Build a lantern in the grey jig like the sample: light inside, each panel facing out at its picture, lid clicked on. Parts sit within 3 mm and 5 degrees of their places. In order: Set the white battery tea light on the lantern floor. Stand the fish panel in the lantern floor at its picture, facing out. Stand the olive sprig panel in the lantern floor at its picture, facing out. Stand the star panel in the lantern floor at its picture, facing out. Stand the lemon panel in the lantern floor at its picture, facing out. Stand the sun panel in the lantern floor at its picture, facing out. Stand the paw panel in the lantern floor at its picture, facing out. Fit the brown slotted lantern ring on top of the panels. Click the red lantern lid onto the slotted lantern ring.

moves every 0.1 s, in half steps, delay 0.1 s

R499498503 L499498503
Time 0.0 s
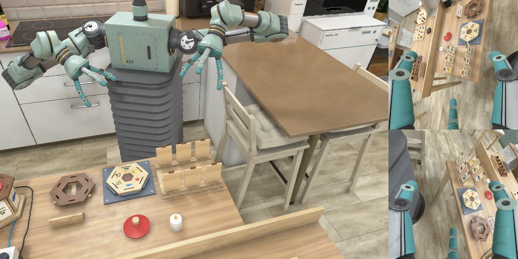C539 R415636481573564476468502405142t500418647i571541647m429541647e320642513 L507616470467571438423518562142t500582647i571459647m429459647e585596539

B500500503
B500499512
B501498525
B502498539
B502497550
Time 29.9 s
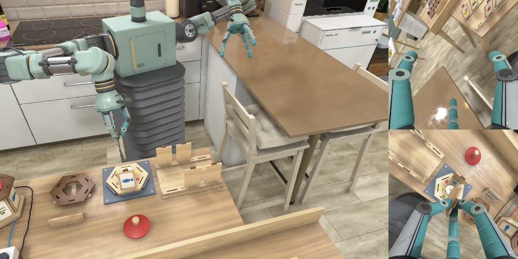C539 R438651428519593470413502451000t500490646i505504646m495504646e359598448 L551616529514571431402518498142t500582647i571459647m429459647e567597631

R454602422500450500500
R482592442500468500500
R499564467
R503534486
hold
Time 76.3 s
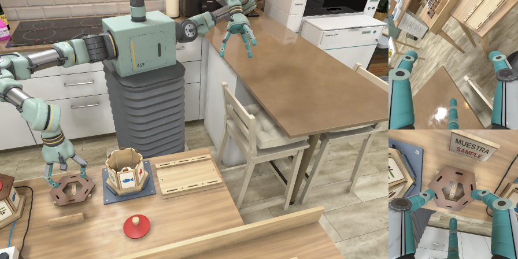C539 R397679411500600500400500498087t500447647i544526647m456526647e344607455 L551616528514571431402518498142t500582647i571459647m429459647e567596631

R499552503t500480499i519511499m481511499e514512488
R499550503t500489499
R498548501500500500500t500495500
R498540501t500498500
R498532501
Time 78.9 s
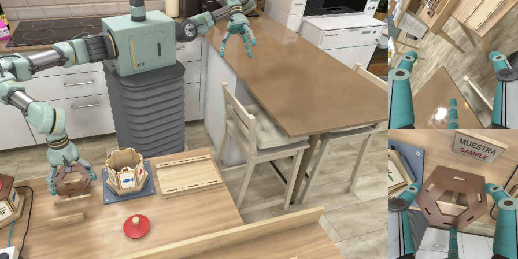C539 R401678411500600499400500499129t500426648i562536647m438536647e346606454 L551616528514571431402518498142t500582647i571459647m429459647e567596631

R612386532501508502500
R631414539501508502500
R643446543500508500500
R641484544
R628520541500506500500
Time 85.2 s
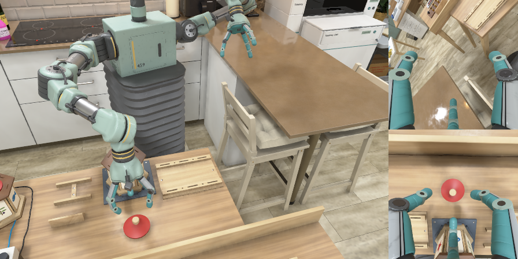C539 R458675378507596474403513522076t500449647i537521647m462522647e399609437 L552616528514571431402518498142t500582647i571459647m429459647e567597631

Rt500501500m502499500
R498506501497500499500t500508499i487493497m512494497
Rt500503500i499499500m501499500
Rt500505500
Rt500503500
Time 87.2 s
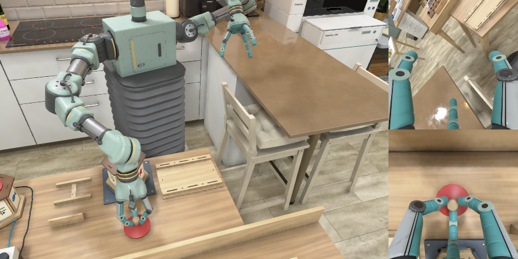C539 R458690377508596471404514523019t500481645i514508645m485509645e400617437 L552616528514571431402518498142t500582647i571459647m429459647e567597631

Rt500525486i470483477m530483478
R497492502m529483478
R496468505t500524486
R493436515
R488398535e467428505
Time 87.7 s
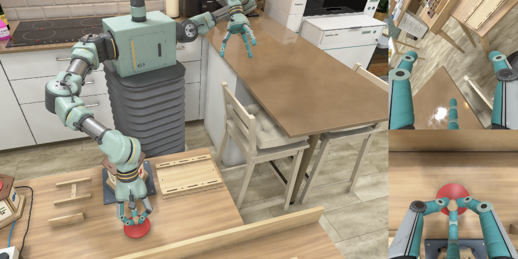C539 R458688377508596472404514522014t500483645i512507644m487508644e399615437 L552616528514571431402518498142t500582647i571459647m429459647e567597631

R477372559502500499500
R471364585
R464368603
R459380618
R456394627
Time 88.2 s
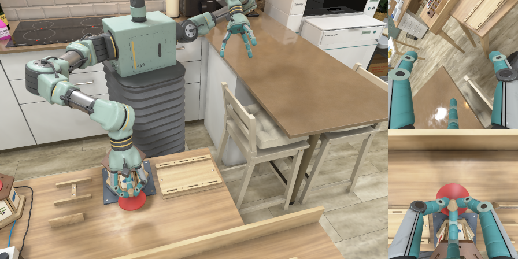C539 R454663391508596472404515522014t500483645i512507644m487508644e384597440 L551616529514571431402518498142t500582647i571459647m429459647e567597632

R453416636504500502500
R452440639
R458476626
R464510603
R476540567
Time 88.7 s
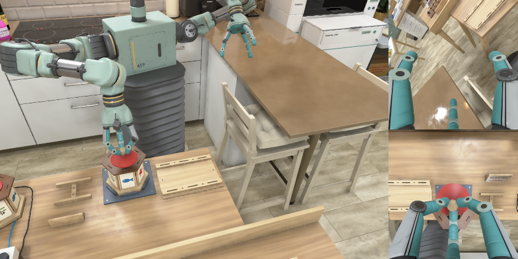C539 R445650418508596472404514522014t500484645i512507644m487508644e370589446 L551616529514571431402518498142t500582647i571459647m429459647e567596631

R486554536
R494544516
R497524507
hold
hold
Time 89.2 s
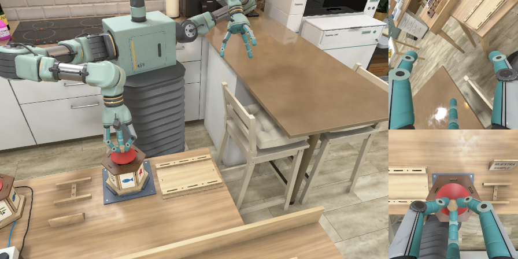C539 R443658424507596473404514523014t500484645i512507644m487508644e369593445 L552616528514571431402518498142t500582647i571459647m429459647e567596631

hold
hold
R496498501502500499500
R496498501506500498500
R493498500509500499500
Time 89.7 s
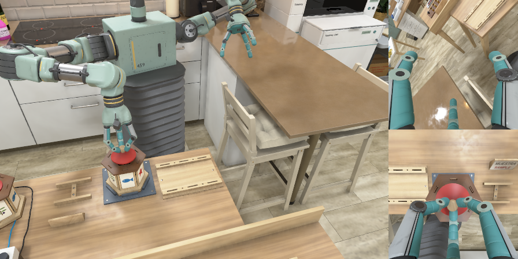C539 R443658424508596474404514523014t500484645i512507644m487508644e369593445 L551616529514571431402518498142t500582647i571459647m429459647e567596631

R494500502
R496502501i472483478m528482478
R498506501
R498510501
R498512501
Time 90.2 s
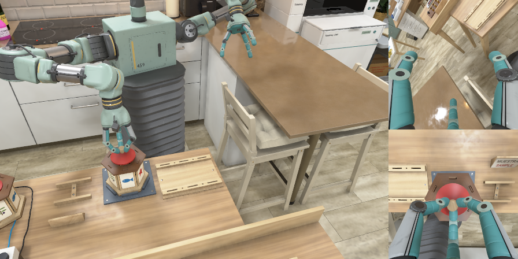C539 R442659424508597477404513523014t500483645i512507644m487508644e368594445 L551616529514571431402518498142t500582647i571459647m429459647e567596631

R497514502
R497512502
R497512502
R498514501
R498516501
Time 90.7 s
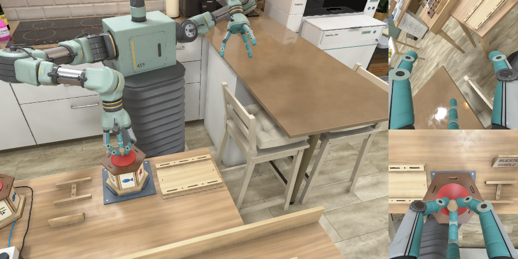C539 R442661424508597477404514523014t500483645i512507644m487508644e368596445 L551616529514571431402518498142t500582647i571459647m429459647e567596631

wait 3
R497510502t500513494i485490491m515490491
R497508502t500499500i499500500m501500500
R497506502t500499500i501501500m499501500
R498504501t500498500i502501500m498501500
R498500501t500497500i502501500m497502500
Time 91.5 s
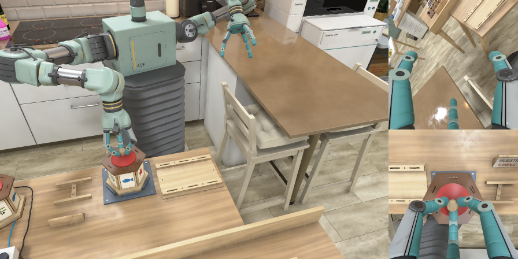C539 R442662424508597477404513523018t500481645i514508645m487508644e368596444 L552617529514571431402518498142t500582647i571459647m429459647e567596631

R498496501t500492500i508505500m491505501
Rt500482501i518511501m480511502
R497490502t500477501i522513501m471516501
R497472502t500483501i517510501m481510501
R497448502m491505501
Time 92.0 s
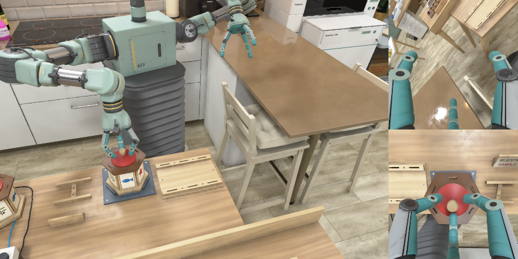C539 R442662424508597477404513523055t500464646i529517646m469518646e368596444 L552616528514571431402518498142t500582647i571459647m429459647e567596631

R496422508493500497500t500497500
R494406516485500493500i502501500
R489406530474500491500
R483416538465500488500
R481432542461500485500
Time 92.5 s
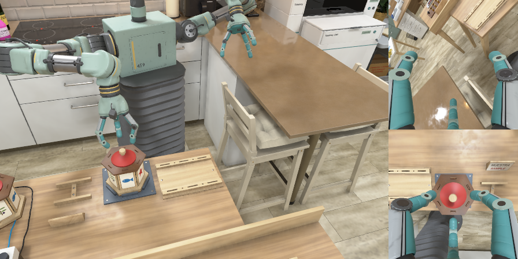C539 R442648426511595471404517522075t500455646i539523646m460523647e365590448 L552616528514571431402518498142t500582647i571459647m429459647e567596631

R479444541461500485500e465476526
R485458535468500488500
R488468525474500491500
R494480516
R496490508
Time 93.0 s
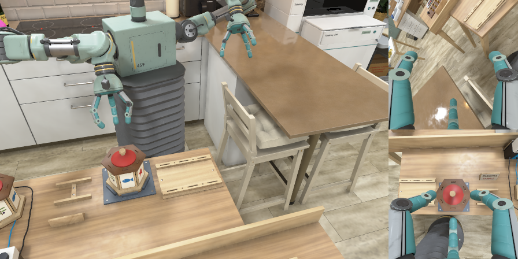C539 R439636433519583447406531516075t500455646i539523646m460523647e358585453 L551616529514571431402518498142t500582647i571459647m429459647e567596631

hold
hold
hold
hold
hold
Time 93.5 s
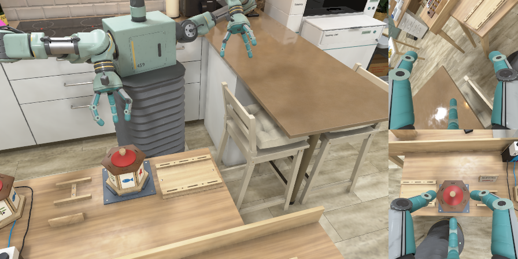C539 R438636433519582446407532515075t500455646i539523646m460523647e358584453 L552616528514571431402518498142t500582647i571459647m429459647e567596631

hold
hold
hold
hold
hold
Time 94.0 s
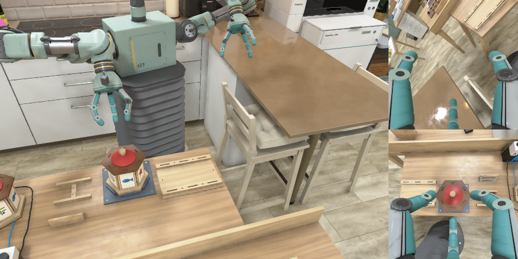C539 R438636433519582446407532515075t500455646i539523646m460523647e358584453 L551616529514571431402518498142t500582647i571459647m429459647e567596631

done
